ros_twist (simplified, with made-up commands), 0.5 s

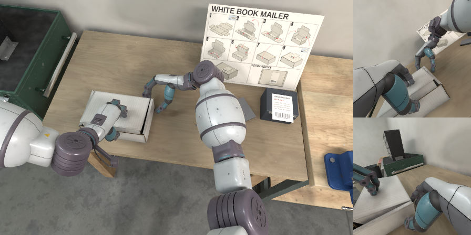R 757 -77 917, -49 42 -76, 65 76 1, 50, tips 22 23 153, 30 93 155, 6 93 154. L 623 13 973, 30 -2 -95, -95 7 -30, 52, tips 22 -23 153, 30 -94 155, 6 -96 155. Base. Camera 302 -221 1698, 46 5 -89, 15 -99 2

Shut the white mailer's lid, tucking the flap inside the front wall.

right_twist: {linear: {x: 0.000, y: 0.000, z: 0.000}, angular: {x: 0.00, y: 0.00, z: 0.00}}
right_gripper: {position: 0.049}
right_thumb: {thumb_x: 0.000, thumb_y: 0.000, thumb_z: 0.000}
right_index: {index_x: 0.000, index_y: 0.000, index_z: 0.000}
right_middle: {middle_x: 0.000, middle_y: 0.000, middle_z: 0.000}
left_twist: {linear: {x: -0.041, y: 0.004, z: -0.036}, angular: {x: 0.04, y: 0.40, z: 0.00}}
left_gripper: {position: 0.053}
left_thumb: {thumb_x: 0.000, thumb_y: 0.000, thumb_z: 0.000}
left_index: {index_x: 0.000, index_y: 0.000, index_z: 0.000}
left_middle: {middle_x: 0.000, middle_y: 0.000, middle_z: 0.000}
cmd_vel: {linear: {x: 0.000, y: 0.000}, angular: {z: 0.000}}
